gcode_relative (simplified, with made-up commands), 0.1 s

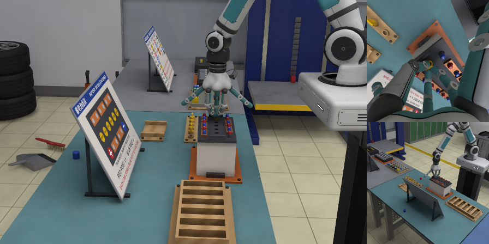R 411 -212 161, 0 0 -100, 14 99 0, 4, tips 0 -6 146, 118 -38 124, 6 10 145, -7 10 145, -117 -38 125. Base. Camera 587 1311 684, -4 -94 -34, -100 4 1

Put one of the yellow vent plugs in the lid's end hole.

G91 G1 X0.2 Y0.3 Z0.1 A0.1 B-0.2 C-11.0 S0.0
